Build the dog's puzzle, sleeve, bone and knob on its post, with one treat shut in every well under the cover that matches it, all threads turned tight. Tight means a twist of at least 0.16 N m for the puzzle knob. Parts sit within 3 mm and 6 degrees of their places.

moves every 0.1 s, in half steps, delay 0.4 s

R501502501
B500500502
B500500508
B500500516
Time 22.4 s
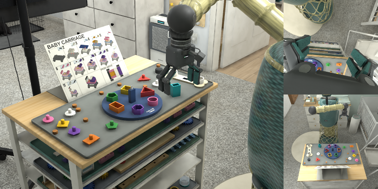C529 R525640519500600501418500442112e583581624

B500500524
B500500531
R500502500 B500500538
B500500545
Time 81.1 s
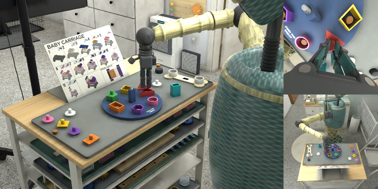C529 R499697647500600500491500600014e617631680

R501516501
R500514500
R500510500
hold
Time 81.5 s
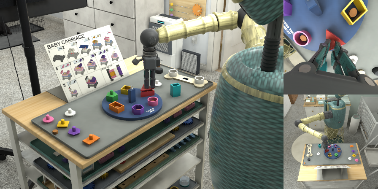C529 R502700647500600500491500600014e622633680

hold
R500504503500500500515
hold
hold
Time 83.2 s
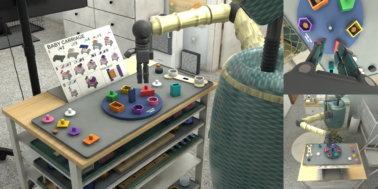C529 R493684631500600501491499600036e608624679

R443502408e353456451
R443502408
R444502406
R444500406
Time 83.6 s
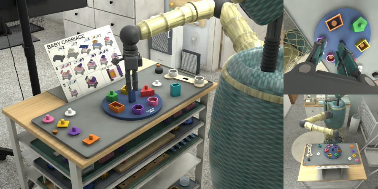C529 R480684611500600501491499600036e587616676

R444502406
R444504409e363472419
R443510411e366482416
R444520412e369486410
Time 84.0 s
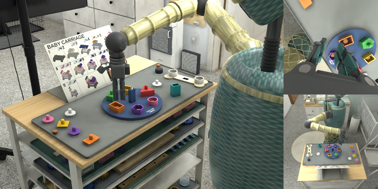C529 R467684590500600501491499600036e565610668

R452538421e379496412
R462560436e392512422
R476568462
R489558486
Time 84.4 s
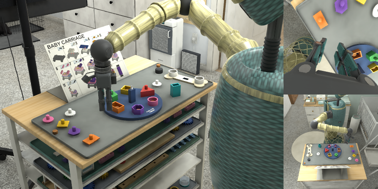C529 R455685570500600501491499600036e544607657

R499538499
R501518501
hold
hold
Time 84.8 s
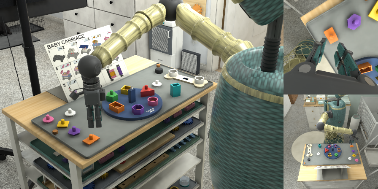C529 R446695555500600501491499600036e528610647

R501500504
hold
hold
R501500504
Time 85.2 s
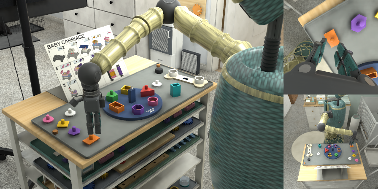C529 R446700554499600501491499600036e526612646

hold
hold
hold
R500514503
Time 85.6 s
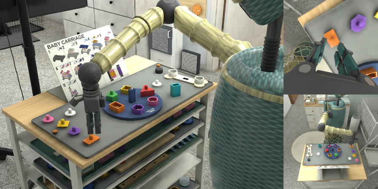C529 R446700554499600500491499600036e527612647

R499528501
R499542501
R501548501
R501536501
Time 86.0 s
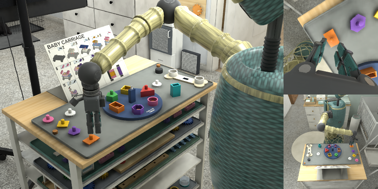C529 R446700555499600500491499600036e527612647

R501518501
hold
hold
R501500504500500500464
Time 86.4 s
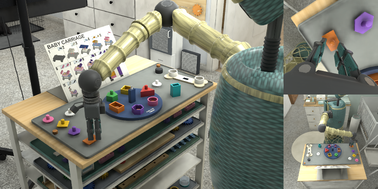C529 R445709555500600500491499600036e525615646

hold
hold
R501502501
R501500501
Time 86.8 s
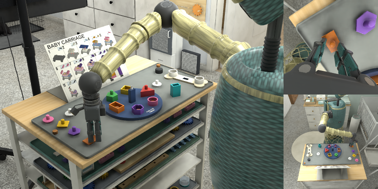C529 R445710555499600500491499600036e524616646

R501484501
R503464506500496500500
R507450518500486500500
R513448533500476500500e499478490
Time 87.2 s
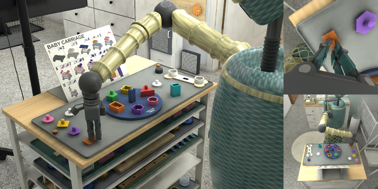C529 R445710555499600501491499600014e524616646

R515460544500468500500
R515474547500466500500
R515486547500464500500
R517492545500464500500
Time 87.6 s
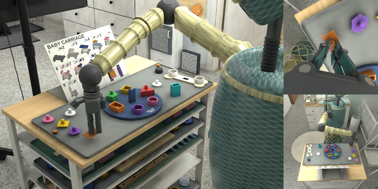C529 R446701557499600501484499599014e527613647

R517496548500464500500
R517498548501464499500
R517500545501464499500
R517502545500464500500
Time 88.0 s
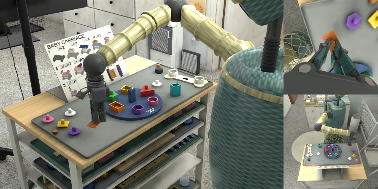C529 R449696566499600501459499591014e536613654

R517502545500464500500
R517502548500466500500e496504499
R515502547500466500500
R517502548500464500500
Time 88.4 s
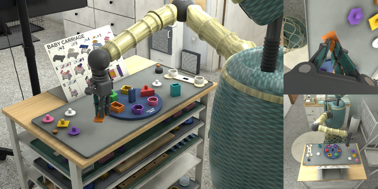C529 R452695575499600501439499579014e543614659

R517500548500464500500
R517500545500464500500
R517502545500464500500
R517504545500464500500
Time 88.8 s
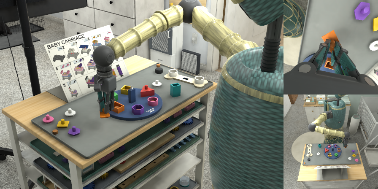C529 R456695586499600500418499557014e552618665

R515504547500464500500
R515504547501466499500
R515504544501468499500
R515506541500468500500
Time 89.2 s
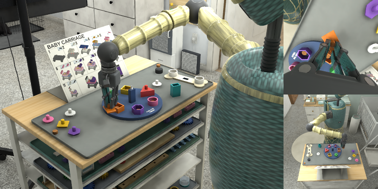C529 R460695596499600500406499533014e560620669

R513508533500476500500
R508510520500486500500
R504508510500492500500
Re460494486
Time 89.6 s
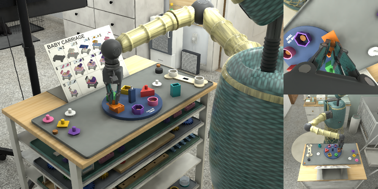C529 R462696604500600501401500511014e567622672

R501502501
hold
hold
hold
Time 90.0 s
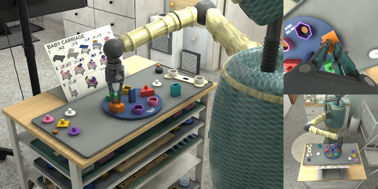C529 R464697609500600501400500497014e571624673

R500500500
R500502500
R500502500
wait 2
R500502517
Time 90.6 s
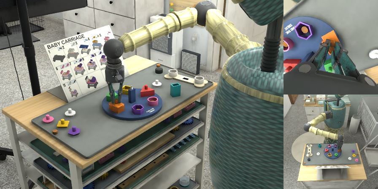C529 R464697609500600501400500497014e570625674

R500504531
R500508531
R501512521
R500514511
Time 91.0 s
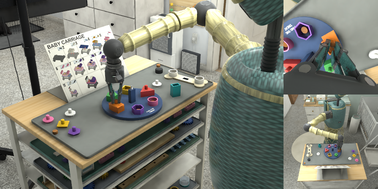C529 R464697609500600501400500497014e570625674

R501514504
R501516501
R501516501
R500512503
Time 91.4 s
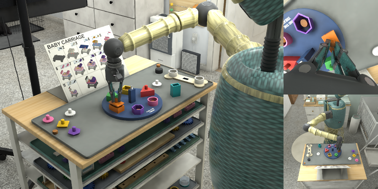C529 R464699614500600500400500497014e572626674

hold
hold
R503506503500500500515
hold
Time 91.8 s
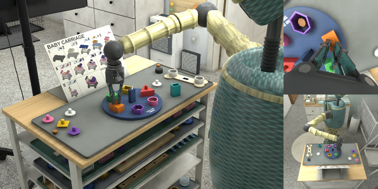C529 R464701614500600500400500497014e572626674

hold
hold
R500492500
R500476500
R489460491500502500506
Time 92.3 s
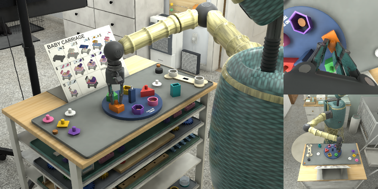C529 R464701614500600500400500497024e572627675

R472452474500506500500
R454458453500510500500
R440474439500512500500e389464450
R433488432500512500500e377470441
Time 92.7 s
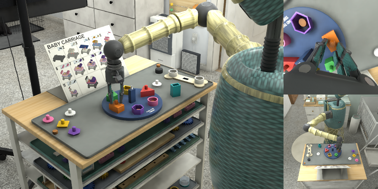C529 R464699614500600500400500497030e572626674

R431498430500514500500e375476436
R430502432499514501500
R431502430499514501500
R433504432501514501500
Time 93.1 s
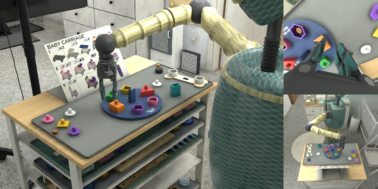C529 R454690605500600501400500504036e561620670

R431510430501514501500
R435522437499512501500
R445536447499510501500
R463544463500506503500
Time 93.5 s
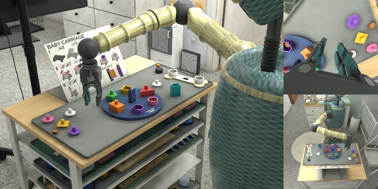C529 R439690590500600500401500514036e543618660

R482542482500504503500
R493528496
hold
R503506503
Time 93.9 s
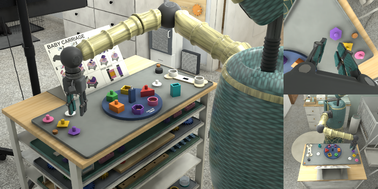C529 R425694576501600501403500524036e526618648

hold
hold
hold
hold
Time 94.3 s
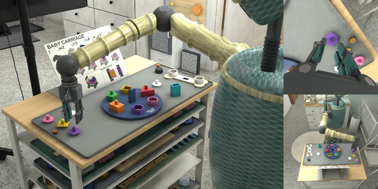C529 R422700573500600501403499525036e522621646

R503502503
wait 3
R504514504e470504473
R504528504e468512473
R504542504
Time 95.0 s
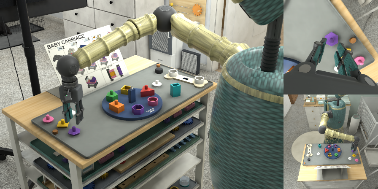C529 R422700573499600501403499525036e523621646

R501546501
R503536500
R501516501
hold
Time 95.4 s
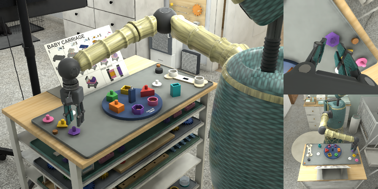C529 R423703573499600501403499525036e523623647

R501502501500500500464
R501502501
hold
hold
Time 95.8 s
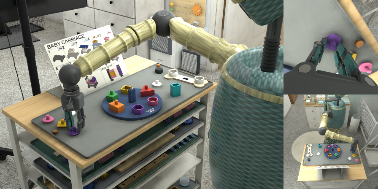C529 R423710573499600501403499525036e522626647

R501498501
R501482501
R504464504
R520444511500504500500
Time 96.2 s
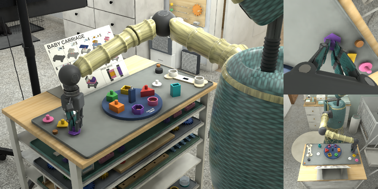C529 R423710573500600501403499525015e522626646

R538436519500510500500
R561444530500518500500
R579462540499522499500
R589480544499524499500e545476526
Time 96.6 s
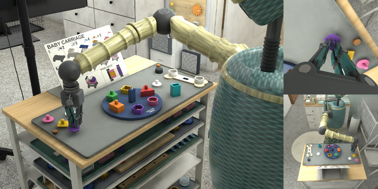C529 R424705574499600501403499526014e522624647

R593494546499526499500e545486526
R593502546500526497500
R593502546500526497500
R593502546499526499500
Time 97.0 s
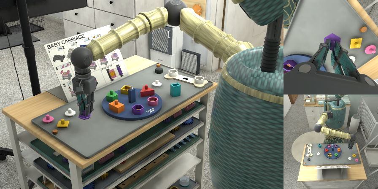C529 R437694580499600501408498538014e534617654

R594504547499526499500
R593504549499526499500
R590504546500526497500e549494516
R587510543500526497500e544500513
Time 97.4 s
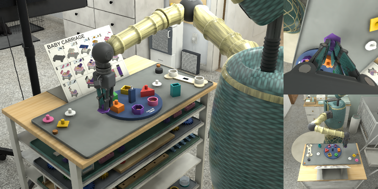C529 R457693589499600501417499555014e553616665

R578514539501524499500e534500509
R556520529500516500500
R532522519499508499500
R515516510
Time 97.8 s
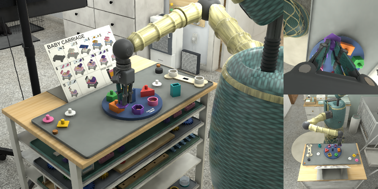C529 R477693599499600500429499570014e574618673

hold
hold
hold
hold
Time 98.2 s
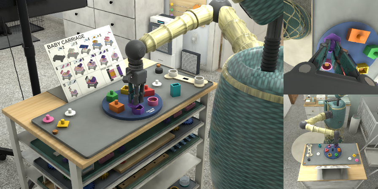C529 R487697604499600500437499577014e588622677

hold
R499502501
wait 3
R513504510500502500500
R523504517
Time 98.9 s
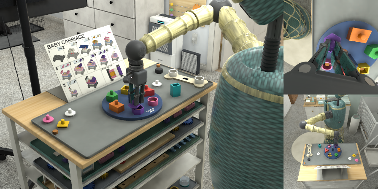C529 R487697604500600500437500577014e588622677

R523508517
R515512513
R507516507
R503516503
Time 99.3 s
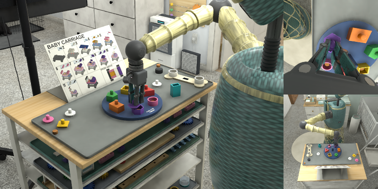C529 R488698604500600500437500578014e589623677

R501516501
R501514501
R501514501
hold
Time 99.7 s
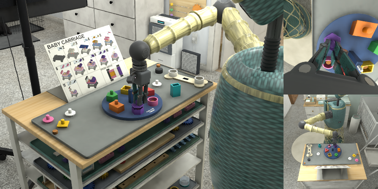C529 R491699607500600500437500578014e593624678

hold
R499504501500500500515
hold
hold
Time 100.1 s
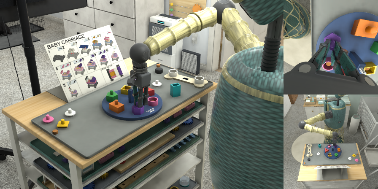C529 R491702607500600501437499578015e593625678

hold
R501500501
R501484501
R496466501500500500506
